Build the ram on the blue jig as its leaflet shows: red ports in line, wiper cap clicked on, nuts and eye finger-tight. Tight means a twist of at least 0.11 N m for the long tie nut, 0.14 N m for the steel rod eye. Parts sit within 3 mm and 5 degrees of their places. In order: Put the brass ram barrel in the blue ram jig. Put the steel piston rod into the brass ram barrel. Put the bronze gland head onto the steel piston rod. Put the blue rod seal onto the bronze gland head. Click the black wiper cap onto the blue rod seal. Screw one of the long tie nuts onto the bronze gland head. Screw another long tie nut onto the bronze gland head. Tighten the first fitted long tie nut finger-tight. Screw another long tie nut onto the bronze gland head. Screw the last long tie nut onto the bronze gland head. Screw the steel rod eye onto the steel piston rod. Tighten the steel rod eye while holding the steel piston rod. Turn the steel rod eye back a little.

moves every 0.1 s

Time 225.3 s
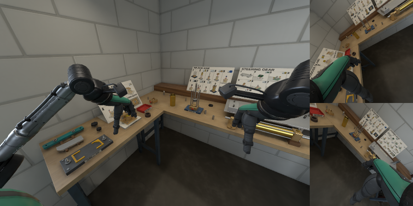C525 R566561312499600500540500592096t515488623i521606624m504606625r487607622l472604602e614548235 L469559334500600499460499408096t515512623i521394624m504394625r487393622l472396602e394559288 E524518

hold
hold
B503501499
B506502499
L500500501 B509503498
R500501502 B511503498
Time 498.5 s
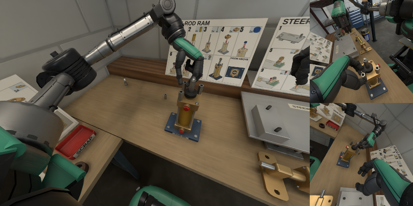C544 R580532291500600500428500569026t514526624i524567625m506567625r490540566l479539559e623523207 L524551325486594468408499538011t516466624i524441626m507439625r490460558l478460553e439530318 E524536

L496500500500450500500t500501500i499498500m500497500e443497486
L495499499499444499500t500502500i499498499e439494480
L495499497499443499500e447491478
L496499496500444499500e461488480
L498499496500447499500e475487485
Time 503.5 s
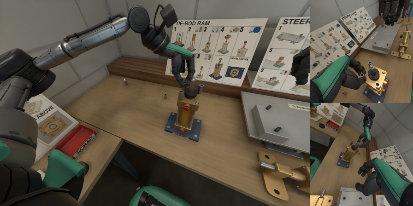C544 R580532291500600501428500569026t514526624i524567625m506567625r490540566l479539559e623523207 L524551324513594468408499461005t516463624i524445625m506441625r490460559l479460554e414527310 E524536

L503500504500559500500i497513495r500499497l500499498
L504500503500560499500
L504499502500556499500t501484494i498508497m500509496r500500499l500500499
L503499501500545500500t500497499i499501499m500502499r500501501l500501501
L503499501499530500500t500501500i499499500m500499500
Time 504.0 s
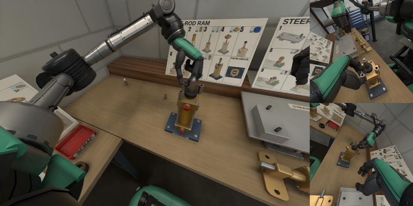C544 R580532291500600500428500569026t514526624i524567625m506567625r490540566l479539559e623523207 L524551324483594470413500548008t517465624i525443626m506441625r491460558l478460553e439531318 E524536

L501499501499515500500t499501500i500499500m500498500r500500501
Lt499501500i500499500m500498500
Lt499501499i500499499m500497500
Lt499503499i499498499
hold
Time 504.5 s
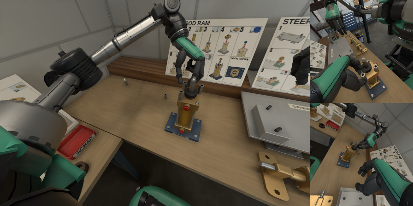C544 R580532291500600500428500569026t514526624i524567625m506567625r490540566l479539559e623523207 L524551325481594471417500555014t516468623i524440625m506438625r491460559l478460553e444531319 E524536

L500500500500493500500t500501500
L499501500500479500500
L497502500500463500500t500500501i500498500r500500502l500500502e454500492
L495501500500450500500l501501503
L494499499500444499500l501502503
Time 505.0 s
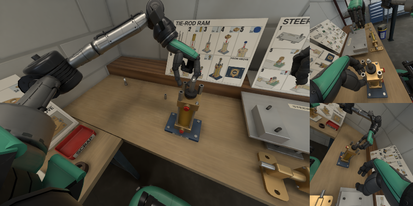C544 R580532291500600500428500569026t514526624i524567625m506567625r490540566l479539559e623523207 L524552325498594465400499502016t516469624i524438625m506437625r491460560l479461555e429531316 E524536

L495499497500443499500r500500502l501501503
L497499497500444499500t499500500l500500502
L498499496500446499500r500500502e475485485
L499499496499448499500r500500502l500500501e489484492
L499500496499448499500l500500502e504484500
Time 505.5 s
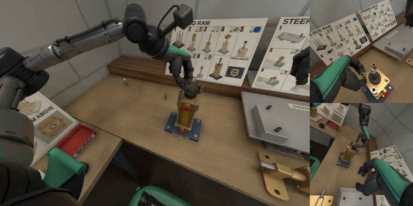C544 R580532291500600500428500569026t514526624i524567625m506567625r490540566l479539559e623523207 L524552324528594479441500420016t515469624i524437625m506437625r491460564l479461558e411525308 E524536

L499500497499447500500t500499500m500501500r499500503
L500499497500453500500t500495500i500504500m500505500
L501499498500463500500
L501500499500477501500t501496500i500504500m500505500
L500501500500489501500t501501500i500504500m500500499
